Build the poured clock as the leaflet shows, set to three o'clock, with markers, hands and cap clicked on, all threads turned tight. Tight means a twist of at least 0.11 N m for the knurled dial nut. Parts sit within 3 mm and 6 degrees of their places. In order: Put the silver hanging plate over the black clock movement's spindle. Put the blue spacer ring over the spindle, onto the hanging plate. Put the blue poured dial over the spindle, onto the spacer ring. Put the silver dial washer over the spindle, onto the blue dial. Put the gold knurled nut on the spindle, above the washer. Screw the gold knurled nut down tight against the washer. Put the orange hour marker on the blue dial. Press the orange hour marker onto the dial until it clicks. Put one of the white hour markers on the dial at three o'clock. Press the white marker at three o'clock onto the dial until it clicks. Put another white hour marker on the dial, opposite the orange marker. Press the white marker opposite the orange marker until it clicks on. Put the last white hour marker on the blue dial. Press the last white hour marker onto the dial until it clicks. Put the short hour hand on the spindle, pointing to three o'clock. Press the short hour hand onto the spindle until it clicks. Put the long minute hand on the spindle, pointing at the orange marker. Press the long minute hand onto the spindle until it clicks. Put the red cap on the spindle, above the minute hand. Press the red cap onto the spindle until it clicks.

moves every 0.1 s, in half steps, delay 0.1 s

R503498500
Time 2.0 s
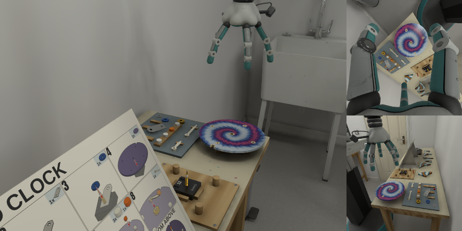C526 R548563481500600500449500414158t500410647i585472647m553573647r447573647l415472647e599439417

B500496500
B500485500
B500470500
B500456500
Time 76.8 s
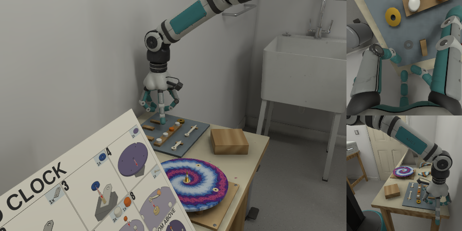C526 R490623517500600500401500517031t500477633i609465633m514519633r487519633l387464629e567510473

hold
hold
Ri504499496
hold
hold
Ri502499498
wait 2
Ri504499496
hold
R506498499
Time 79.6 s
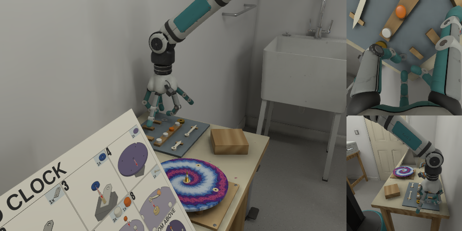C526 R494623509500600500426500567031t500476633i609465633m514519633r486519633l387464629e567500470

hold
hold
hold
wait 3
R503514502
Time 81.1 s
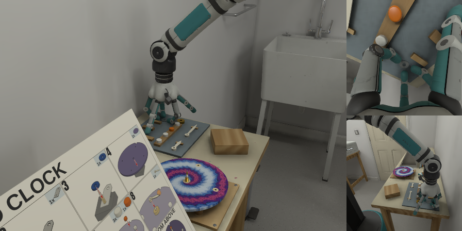C526 R495629509500600500430500571031t500477633i611464631m514519632r487519633l387464629e566505470

Rt500505500m497496500r503496500
Ri499500501
Rt500505500m497496500r503496500
Rt500504500m497496500r503496500
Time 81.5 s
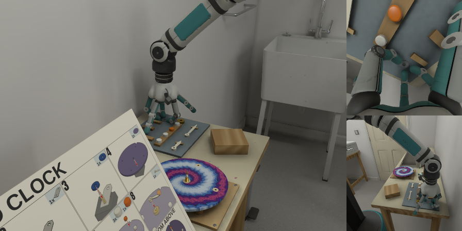C526 R494629509500600500430500571024t500480632i614463628m512516632r488517633l387464629e566505470

Rt500504500m497496500r503496500
Rt500505500m497496500r503496500
Rt500505500m497496500r503496500
Rt500501499i499500501m499499499r501499499l501500501
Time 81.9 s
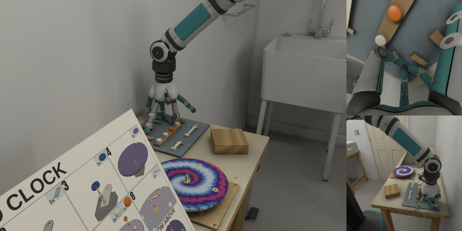C526 R494629509500600500430500571016t500484633i613463629m510513633r491513633l387464629e566505470

Ri498501502l504501503
R503504500i497501503l505501505
Rl505502504
hold
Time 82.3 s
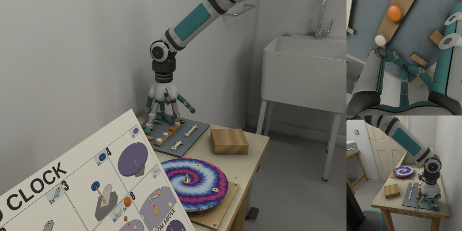C526 R494629509500600500430500571016t500484633i611464631m510513633r491513633l390464631e566505470

Rl503501502
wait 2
R503496500
R503490500
R503482500i499500501l501500501
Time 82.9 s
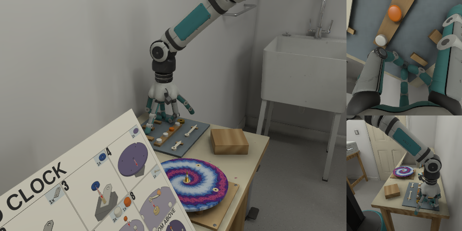C526 R494629509500600500430500571016t500484633i610464632m510513633r491513633l394466634e566505470

R504476498
R505472486500502500500
R507468470
R513472442
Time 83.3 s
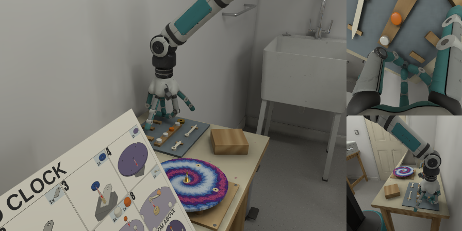C526 R495624507500600500430500572016t500484633i609464633m510513633r491513633l394466635e567500469

R515478415500502500500
R517482399500504500500
R519482390
R520482388500502500500
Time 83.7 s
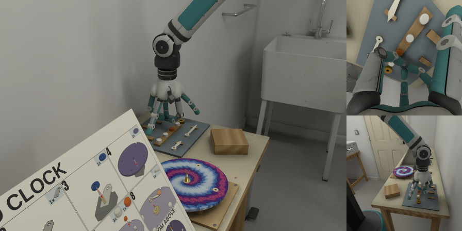C526 R498620488500600501432500573016t500484633i609464633m510513633r491513633l395466635e567488461

R520482388497504500500
R520484388497504500500
R520484388
R520482388500502500500
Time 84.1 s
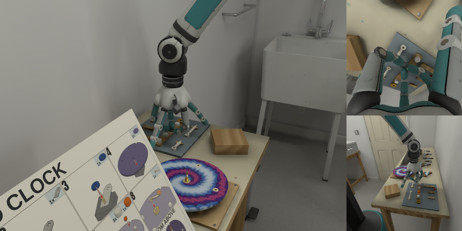C526 R502616463500600500433500575016t500484633i609464633m510513633r491513633l395466635e568478448

R520482388498504499500
R520484388498504499500
R522484389
R520484395500502500500
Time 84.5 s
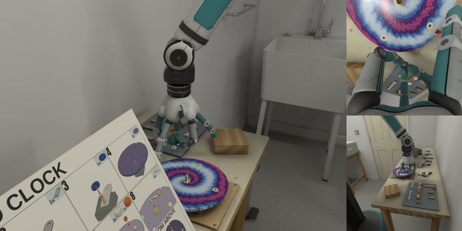C526 R505613438500600501435500576016t500484633i609464633m510513633r491513633l395466635e569472435

R518484404
R514488416497502500500
R514494431497504500500
R510504453
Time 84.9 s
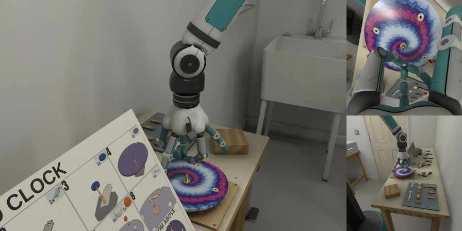C526 R509611417500600500437500577016t500484633i609464633m510513633r491513633l395466635e572468424

R507512473
R505510489
hold
hold
